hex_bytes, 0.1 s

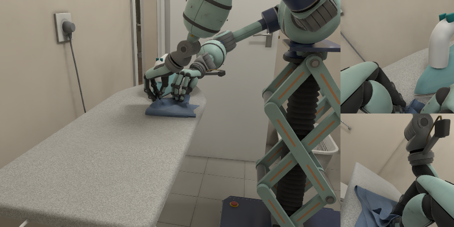R 38 306 1016, -35 80 -49, -46 -60 -66, 0, tips 14 39 125, 21 50 125, 3 48 126, -13 47 122. L -48 295 1018, -5 97 24, 96 11 -26, 0, tips 13 -37 125, 21 -47 125, 4 -50 125, -12 -47 122. Camera 1214, 0 34 94, 100 0 0

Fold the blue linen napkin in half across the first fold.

8007EA815800800800FFF8008008008008008008008008008008008007FE80080C800800800FFF800800800800800800800800800800800800
